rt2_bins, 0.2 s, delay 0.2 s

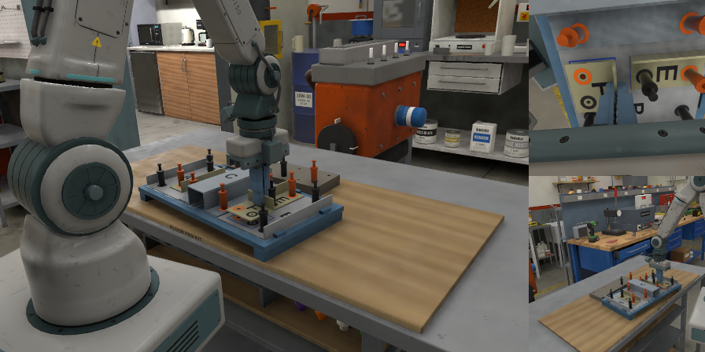R 384 -79 936, 0 1 -100, 95 -33 -1, 2. Camera -271 -437 1254, 83 44 -35, 45 -89 -5

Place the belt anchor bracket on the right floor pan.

0 128 128 123 126 128 128 255
